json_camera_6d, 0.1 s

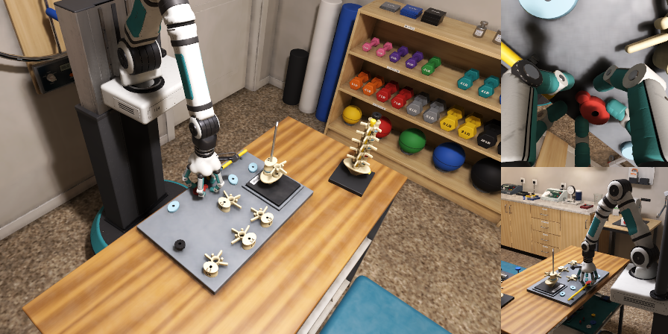R -153 62 1219, -8 72 68, -70 44 -56, 49, tips 0 -32 144, 28 -9 143, 22 25 144, -22 25 144, -28 -9 143. Base. Camera 921, 8 -73 -68
{"arm": {"position": [-0.153, 0.062, 1.219], "rotation": [0.706, 0.528, -0.472, -0.703, 0.444, -0.556], "gripper": 0.049, "thumb": [0.000, -0.032, 0.144], "index": [0.028, -0.009, 0.143], "middle": [0.022, 0.025, 0.144], "ring": [-0.022, 0.025, 0.144], "little": [-0.028, -0.009, 0.143]}, "base": [0.000, 0.000, 0.000]}

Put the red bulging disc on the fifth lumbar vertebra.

{"arm": {"position": [-0.154, 0.062, 1.220], "rotation": [0.706, 0.529, -0.471, -0.704, 0.446, -0.553], "gripper": 0.033, "thumb": [0.000, -0.031, 0.143], "index": [0.025, -0.008, 0.143], "middle": [0.016, 0.022, 0.142], "ring": [-0.016, 0.022, 0.142], "little": [-0.025, -0.008, 0.143]}, "base": [0.000, 0.000, 0.000]}
